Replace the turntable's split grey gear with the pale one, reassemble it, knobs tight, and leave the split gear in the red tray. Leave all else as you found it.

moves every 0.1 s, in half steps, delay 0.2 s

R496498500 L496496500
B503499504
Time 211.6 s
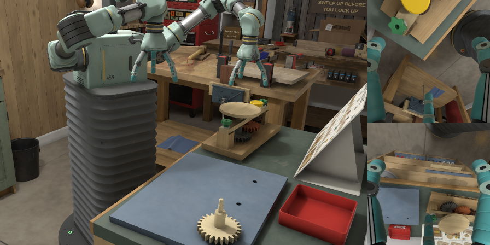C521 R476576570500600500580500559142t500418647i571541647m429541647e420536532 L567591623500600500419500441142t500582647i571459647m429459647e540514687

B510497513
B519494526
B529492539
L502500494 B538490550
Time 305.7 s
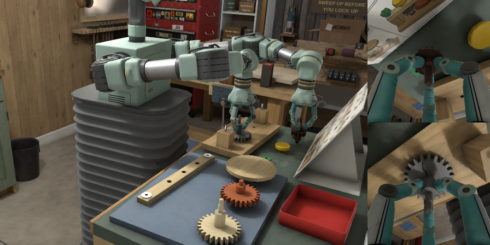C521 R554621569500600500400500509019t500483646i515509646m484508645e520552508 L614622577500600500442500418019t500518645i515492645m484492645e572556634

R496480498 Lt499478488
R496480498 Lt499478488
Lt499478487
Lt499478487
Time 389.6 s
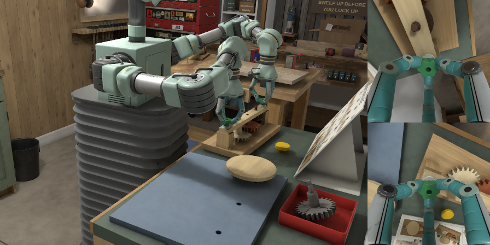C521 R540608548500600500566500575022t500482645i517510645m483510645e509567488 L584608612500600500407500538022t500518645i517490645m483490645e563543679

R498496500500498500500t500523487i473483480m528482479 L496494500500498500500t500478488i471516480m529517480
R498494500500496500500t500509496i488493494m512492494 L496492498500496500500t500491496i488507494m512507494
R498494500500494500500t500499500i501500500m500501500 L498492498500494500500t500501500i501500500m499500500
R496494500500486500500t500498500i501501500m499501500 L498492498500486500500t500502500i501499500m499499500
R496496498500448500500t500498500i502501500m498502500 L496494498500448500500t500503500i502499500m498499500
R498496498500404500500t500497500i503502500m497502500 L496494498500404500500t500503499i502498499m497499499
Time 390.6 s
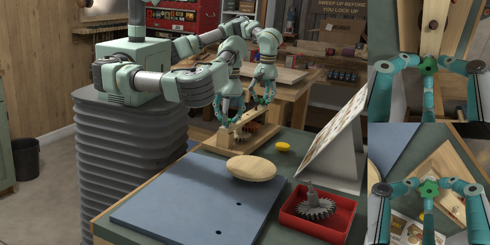C521 R540607548500600499508501600045t500469646i526516646m474515646e508561487 L584607612500600500403500475045t500530646i526485646m474485646e563544679

R498498500502346500500 L496498500500344500500t500500501
R496498498500346500500 L496498500500344500500m501501500
R496498498500344500500 L496498498500344500500
R496496498500344500500 L498498498500344500500
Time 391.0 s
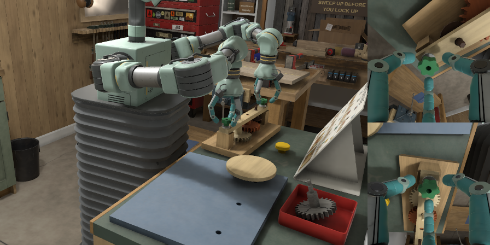C521 R540607548500600500429500571051t500467646i529517646m471517646e506555487 L584607612500600500457500410051t500533647i529483646m470483646e564547679

R496496500500344500500 L498496500500344500500
R498496500500344500500e494478500 L498496500500344500500
R498498498500344500500 L496496500500344500500
R498498498500344500500 L496498498500344500500
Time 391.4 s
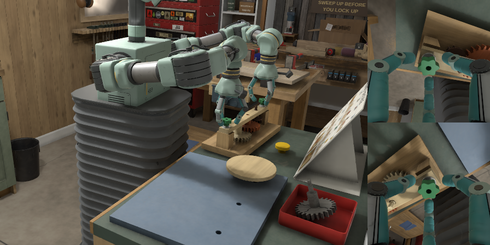C521 R540607548500600500400500492051t500467646i529517646m471517646e505549487 L584607612500600500541500409051t500533647i529483646m471484646e565550679

R498498498500344500500 L496498498500344500500
R496496500500344500500 L498498498500344500500
R496498500500344500500 L498496500500344500500
R496498500500344500500 L498498500502344500500
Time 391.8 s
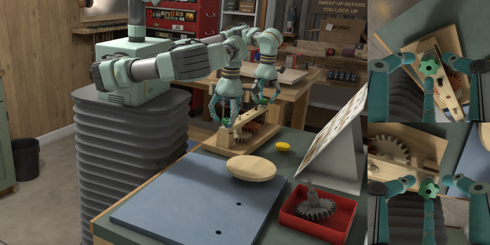C521 R540607548500600500442500419051t500467646i529517646m471517646e504545488 L584607612500600500596500472051t500533647i529483646m471484646e566554680

R496498500500344500500 L496496500500344500500
R498498498500344500500 L496498498500344500500
R498498498500344500500 L496496498500346500500
R498498498500346500500 L496498498500346500500
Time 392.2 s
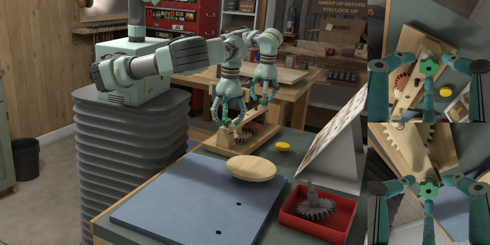C521 R540607548500600500525500403051t500467646i529517646m471517646e503542489 L584607612500600500583500555051t500533647i529483646m471484646e566558679

R496496500500346500500 L498498498500344500500
R496498500500352502500 L498498498500352500500
R496498500500392500500 L498498500500392500500
R498498500500438500500
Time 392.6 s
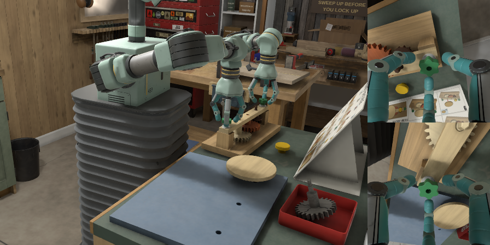C521 R540607548500600500589500455051t500467646i529517646m471517646e502539489 L584607612500600500513500599051t500533647i529483646m471484646e567562678

L496496500500476500500
hold
hold
hold
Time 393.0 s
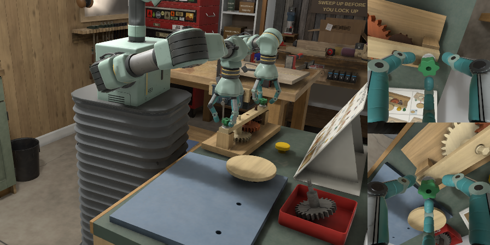C521 R540607548500600500598500480051t500467646i529517646m471517646e502538490 L584607612500600500487500599051t500533647i529483646m471484646e568563678

R496498498500502500500t500508500i494497500m506496500 L498498498500502500500t500491500i494503501m507503501
R496498498500504500500t500511500i491495500m510494500 L498498498500504500500t500488500i491505501m510505501
R496498498500506500500t500512500i491495500m510494500 L498498498500506500500t500487500i490506500m510506500
R498498500500514500500t500505500i491495500m509494500 L496496500500514500500t500494500i490506500m505503500
R498496500500552500500t500505500i497498500m504497500 L496496500500552500500t500499500i495503500m505503500
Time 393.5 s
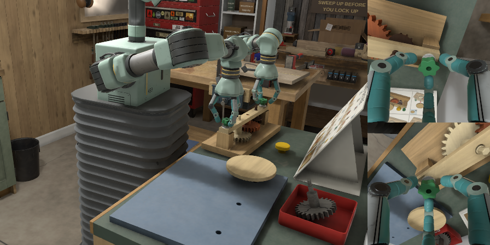C521 R540607548500600500598500479036t500475646i523513646m478513646e502538490 L584607612500600500488500599035t500524647i523487647m477487647e568563678

R498498500500596500500t500502499i500501500m501499499 L496496498500596500500t500497499i499501499m503501499
R498498500500632500500t500513494i486492493m515491492 L498498498500632500500t500485493i486509491m517509491
R498498500500648498500t500524487i472484482m529483480 L498498500500648498500t500477488i476515484m527514483
R498496498500654498500t500524487i472484482m529483480e506526492 L498496500500654498500t500479490i478513487m524513486
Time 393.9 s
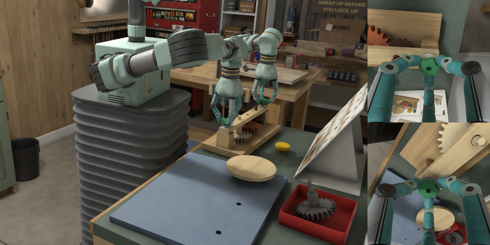C521 R540607548500600500586500449029t500478647i520512646m481511647e503539489 L584607612500600500520500598028t500522647i519489647m480489648e567561679

R498496498500654498500t500524487i474485482m529483480 L496496498500656498500t500476487i474515483m527516482
R496496498500656498500t500526485i472483479m532482476 L496494498500656500500t500473485i469518478m531519477
R496496498500656498500t500529482i469481475m534480472 L496494498500656500500t500471482i467519474m533521473
R498496498500656498500 L496494498500656500500m533520474
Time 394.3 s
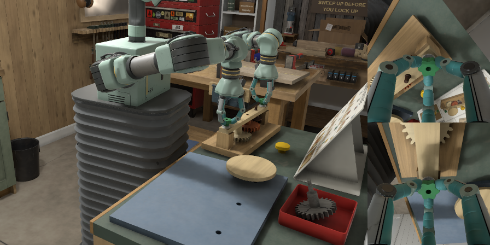C521 R540608548500600500520500402023t500481646i517510645m483510646e504543488 L584608612500600500587500550023t500519646i517490645m483490646e566557679

R498496498500656500500 L496494498500656500500i468519475
R498496498500656500500m534480473 L494494498500658500500t500472483i469519476
R496494498500656498500 L494494498500658500500
R496494498500656498500 L494494500500658500500
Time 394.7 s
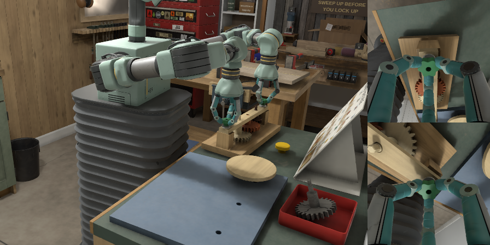C521 R540608548500600500438500422022t500481645i516510645m483510645e504546488 L585608612500600500594500466022t500519646i516490645m483490646e565553679

R496496498500656498500 L496494500500656498500
R496496498500656500500 L496494500500656500500
R496496498500656500500 L496494500500656500500i468518476m531520475
R496496500500656500500 L496494500500656500500
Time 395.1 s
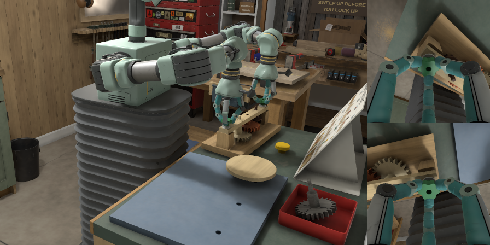C521 R540608548500600500400500496022t500481645i516510645m483510645e505551487 L584608612500600500534500406022t500519646i517491645m484490646e565550679

R496496500500656500500 L496494500500656500500
R496496500500656500500e510538502 L496494500500656500500
R496496500500656500500 L496494500500656500500
R496494500500656500500 L496494500500656500500
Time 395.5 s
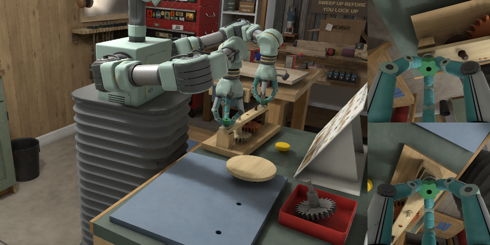C521 R540608548500600500441500581022t500481645i517510645m484510645e507556487 L584608612500600500442500419022t500519646i517490645m483490646e564547679

R496494500500656500500 L496494500500656500500
R496496500500656500500 L496494500500658500500
R496496500500646500500e510542506 L496494500500650500500
R496496500500606500500 L496494500500608500500
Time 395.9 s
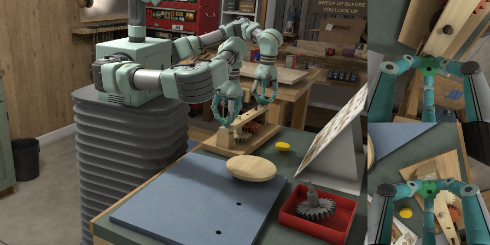C521 R540608548500600500513500599022t500481645i517510645m484510645e508562487 L584608612500600500402500481022t500519646i517490645m483490646e563544679

R496494500500560500500 L496494500500562498500
Rt500523487i474483481m528482479 Lt500474485i471518479m529520478
Rt500520490i478486486m524484484 Lt500480490i478515486m522516485
hold
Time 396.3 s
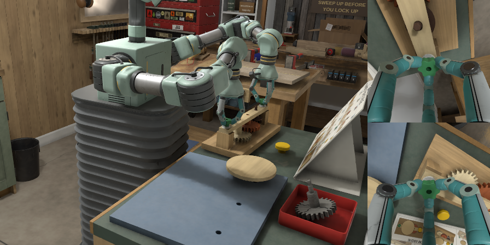C521 R540608548500600500564500577022t500481645i517510645m484510645e509566488 L584608612500600500407500538022t500519646i516490645m483490646e563543679

hold
Rt500511495i488492494m513491493 L496494500500498500500t500489495i488508494m512509493
R496494500500496500500t500500499i499500500m501500500 L496494500500496500500t500499500i499500500m501500500
Rt500499500i501501500m499501500 L496494498500494500500t500501500i501499500m499499500
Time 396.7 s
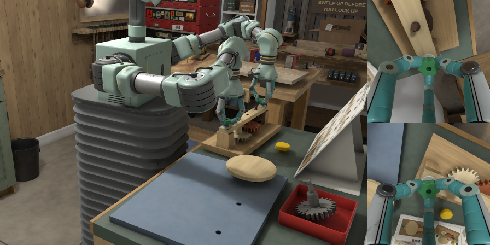C521 R540608548500600500565500576023t500481646i517510645m483510646e509566488 L584608612500600500408500539023t500519646i517490646m483490646e563543679

R496496500500486500500t500498500i502501500m498501500 L498494498500486500500t500502500i502499500m498499500
R496496500500448500500t500497499i503501499m498502499 L498496498500448500500t500503499i502499499m497499499
R498496498500402500500t500492500i507504500m493504500 L498496498500402500500t500508500i507496500m493497500
R498496498500368500500t500490501i508505501m490506500 L498498498500368500500t500513499i509495500m491495500e506508494
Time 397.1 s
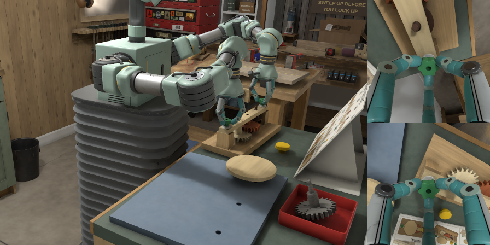C521 R540607548500600500561500579029t500478646i519511646m480511646e509565488 L584607612500600500406500534028t500522647i519489646m481488646e563543679

R498498498500352500500i507504501m491506500 L498498500500352500500t500511500
R498498500500348500500m496503500 L498498500500348500500t500504500
R496498500500346500500m499500500 L498498500500346500500
R496498500500344500500i501501500 L496498500500344500500
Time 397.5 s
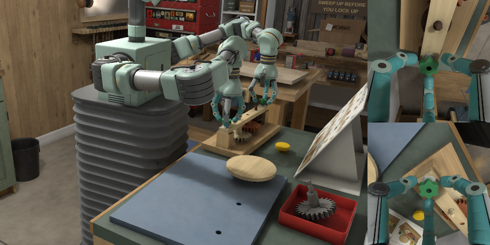C521 R540607548500600500495500600048t500468647i527515646m471517646e507559487 L584607612500600500406500466049t500534646i527484646m472484646e563544679

R496496500500344500500 L496496500500344500500
R498496498500344500500 L496496498500344500500
R498496498500344500500e492476498 L496496498500344500500
R498498498502344500500 L498498498500344500500
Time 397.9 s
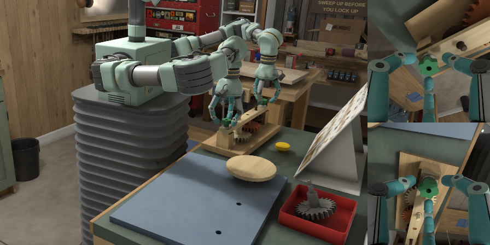C521 R540607548500600499415500552050t500467647i528516646m471516646e506552487 L584607612500600500475500403050t500533646i528484646m471483646e564547679

R496498500502344500500 L498498500500344500500
R496498498500346500500 L498498500500344500500
R496496500500346500500 L496496500500344500500
R498498500500344500500 L496496498500344498500
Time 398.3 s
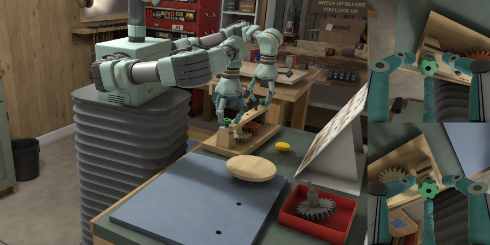C521 R540607548500600500402500479050t500467647i528516646m471516646e505548487 L585607611500600500549500413050t500533646i528484646m471483646e565551679

R498498500500344500500 L496496498500344500500
R498498498500344500500 L498498498500344500500
R498498498500344500500 L498498500500344500500
R496498500500344500500 L498498500500344500500
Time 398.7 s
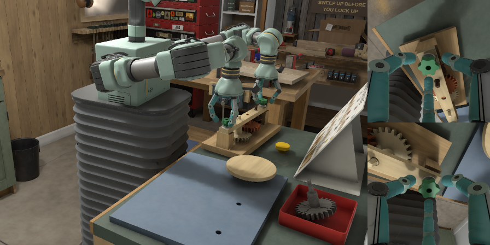C521 R540607548500600500452500412050t500467647i528516646m471516646e504544488 L584607611500600500598500481050t500533646i528484646m471483646e566554679

R496496500500344500500 L496498500500344500500
R496496500500344500500 L496496498500344500500
R498496498500344500500 L496498498500344500500
R498498498500344500500 L498498498500344500500
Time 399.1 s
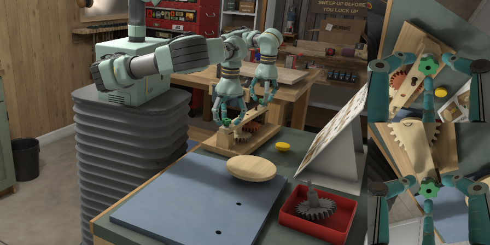C521 R540607548500600500536500407050t500467647i528516646m471516646e503540489 L584607612500600500578500562050t500533646i528484646m471483646e567558679

R498498498500352500500 L498498498500352500500
R496498500500392500500 L496498500500392500500
R496498500 L496496500
L496496500500476500500
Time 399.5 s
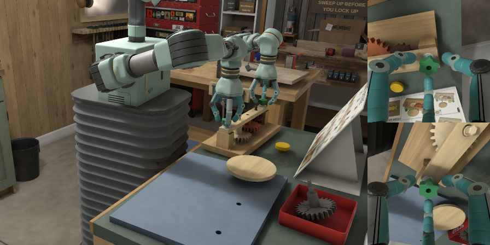C521 R540607548500600500594500465050t500467647i528516646m471516646e502538490 L585607611500600500505500600050t500533646i528484646m471483646e568563678

hold
R498498498500498500500
hold
hold
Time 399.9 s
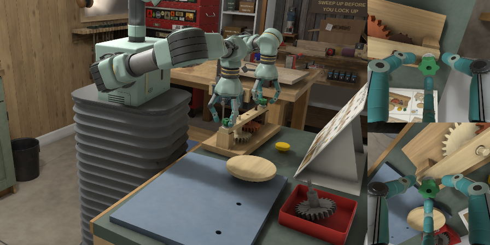C521 R540607548500600500598500481050t500467647i528516646m471516646e502538490 L584607612500600500488500599050t500533646i528484646m471483646e568563678

R496498500
hold
Rt500505500i497498500m503499500 Lt500496500i497501500m503502500
R498498500500502500500t500512500i490494500m510495500 L498498498500502500500t500489500i491505500m510506500
R498498500500504500500t500513500 L498498498500504500500t500489500
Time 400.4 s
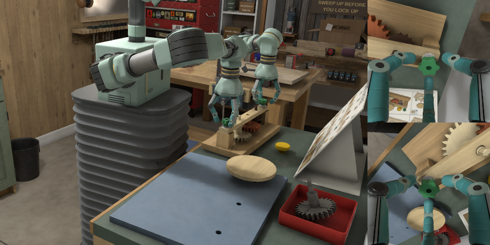C521 R540607548500600500598500482048t500468647i528516646m471516646e502538490 L584607612500600500488500599049t500532646i528484646m472484646e568563678

R498498498500506500500t500506500i490494500m510494500 L498498498500506500500t500489500i491506500m510506500
R496498498500514500500t500503500i496498500m504498500 L496496500500514500500t500497499i496503499m505503498
R498498498500552500500t500502499i499500500m500499500 L496496500500552500500t500488494i486508492m515509492
R498498498500596500500t500514494i486492492m513492493 L498496498500598500500t500477487i474515482m527515481
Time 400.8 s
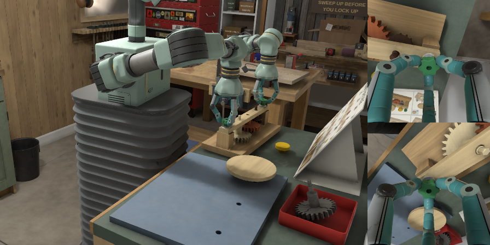C521 R540607548500600500598500478028t500478647i519511647m481511647e502538490 L584607612500600500491500600027t500522647i519489646m481489647e568563678

R498498500500632500500t500524487i473485482m526484483 L498496498500632500500t500475485i471517478m530517477
R496498500500648498500t500530482i466481474m533481475 L498494498500648498500t500481490i478513486m523513485
R496496498500654498500 L496494498500654498500
R496496498500656498500t500529482i467480473m533481474e506526492 L496494498500656498500t500479489i475515483m526515483
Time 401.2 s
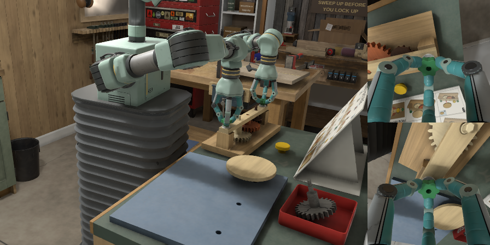C521 R540608548500600500568500426023t500481646i516510645m483510645e503539489 L584608612500600500550500587023t500519645i517490644m483490645e567560679

R496496498500656498500 L496494498500656500500t500476486i471517479m529517479
R496494498500656500500 L498494498500656500500t500474484i469519476m532518475
R496494498500656500500 L498494498500656500500
R496496498500656500500 L496494498500656500500
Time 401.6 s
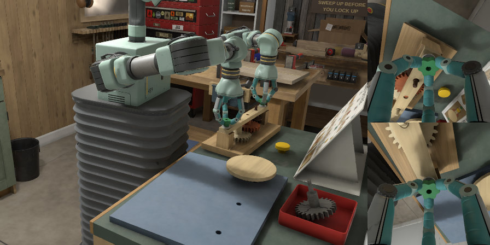C521 R540608548500600500488500401022t500482646i517510645m483510645e504543488 L584608612500600500598500518022t500519645i517490644m484490645e566555679

R496496498500656498500 L496494498500656500500
R496496498500656498500 L496494498500656500500
R496494498500656498500 L496492500500656500500
R496496498500656500500 L498494500500656498500
